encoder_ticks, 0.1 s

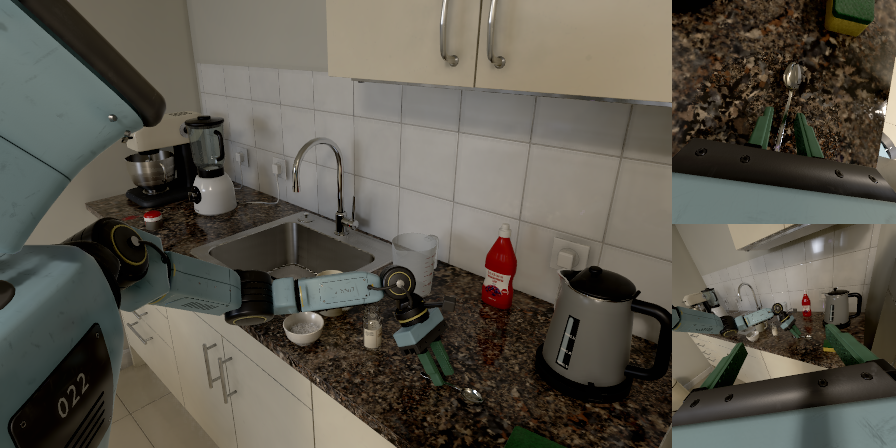R joints 22 18 -7 128 -94 70 -30, 390 -53 322, 22 97 -7, 97 -22 4, 110. L joints 29 43 -12 68 -111 71 -49, 547 436 25, 43 -35 -83, -63 -78 0, 30. Torso joints 399. Camera 375 -333 679, -4 92 -39, 100 4 -3
2298,2253,1963,3500,983,2846,1702,110,2382,2541,1907,2822,780,2861,1496,30,399

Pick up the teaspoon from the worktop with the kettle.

2297,2253,1963,3500,983,2846,1702,110,2383,2535,1903,2808,780,2854,1486,30,399
